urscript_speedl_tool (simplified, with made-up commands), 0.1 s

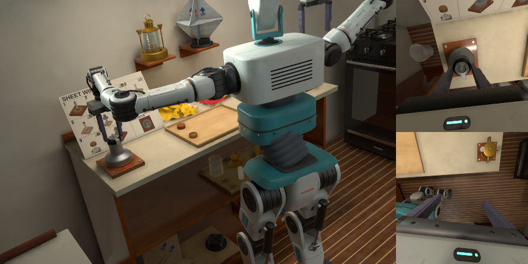R 473 431 1769, 0 100 0, 91 0 41, 128. L -437 659 1418, 0 100 0, 81 0 58, 56. Base. Camera 1648, -6 44 90, 99 13 0

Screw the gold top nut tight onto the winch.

right: speedl(in_tool([0.000, 0.000, 0.000, 0.00, 0.00, 0.00]), a=5)
right: rq_move(0)
left: speedl(in_tool([0.001, 0.010, -0.089, 0.00, 0.00, 0.00]), a=5)
left: rq_move(143)
set_base([0.000, 0.000, 0.00])
